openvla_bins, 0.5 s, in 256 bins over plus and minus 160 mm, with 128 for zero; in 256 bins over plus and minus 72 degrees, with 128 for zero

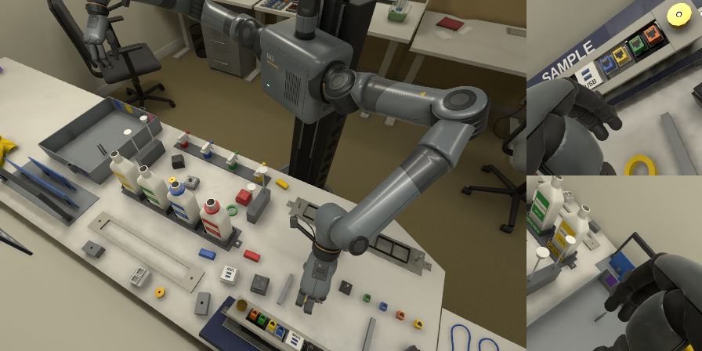R -536 -407 916, 1 61 80, -20 78 -59, 38, tips 17 19 124, 26 74 125, 6 74 125, -13 40 66. L 113 298 682, 0 61 79, 29 -76 58, 54, tips 17 -11 124, 27 -82 125, 6 -82 125, -13 -40 67. Base. Camera 794, 0 -61 -79

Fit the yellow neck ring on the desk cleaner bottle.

128 128 128 128 128 128 101 128 128 128 128 128 128 128 128 128 128 128 128 131 135 138 128 128 128 142 128 128 128 128 128 128 128 128 128 128 128 128 128 128 128
